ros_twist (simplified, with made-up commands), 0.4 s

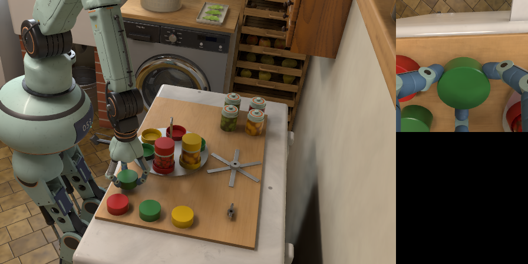R 327 -264 46, 0 0 -100, 53 85 0, 51, tips 0 -31 145, 30 17 146, -30 17 146. Base. Camera 632 -1138 885, -11 80 -59, 98 18 8

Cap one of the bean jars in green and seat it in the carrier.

twist: {linear: {x: 0.052, y: 0.086, z: 0.194}, angular: {x: 0.00, y: 0.00, z: 0.00}}
gripper: {position: 0.036}
thumb: {thumb_x: 0.000, thumb_y: 0.000, thumb_z: 0.000}
index: {index_x: 0.000, index_y: 0.000, index_z: 0.000}
middle: {middle_x: 0.000, middle_y: 0.000, middle_z: 0.000}
cmd_vel: {linear: {x: 0.000, y: 0.000}, angular: {z: 0.000}}
